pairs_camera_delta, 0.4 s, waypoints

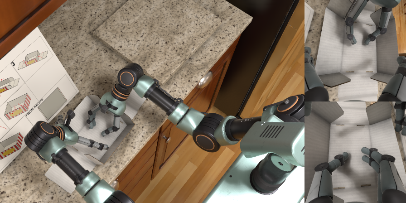R -184 91 1621, -49 75 45, -80 -59 10, 31, tips 0 -25 146, 12 23 147, -12 24 147. L -231 106 1579, 41 2 91, 83 42 -37, 126, tips 0 101 126, 12 -100 130, -12 -103 129. Base. Camera 2425, 6 -46 -89

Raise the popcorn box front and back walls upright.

R: position x=+0 y=+5 z=+7 rotation rx=+0.0 ry=+0.6 rz=-0.3 grip=-2 thumb thumb_x=+0 thumb_y=+0 thumb_z=+0 index index_x=+0 index_y=+1 index_z=+0 middle middle_x=+0 middle_y=-4 middle_z=-1 | L: position x=+25 y=+16 z=-12 rotation rx=+3.1 ry=-3.4 rz=+1.9 thumb thumb_x=+0 thumb_y=+2 thumb_z=-1 index index_x=+0 index_y=-1 index_z=-2 middle middle_x=+0 middle_y=+0 middle_z=-1 | base forward=+1 left=+0 turn_left=+0.0
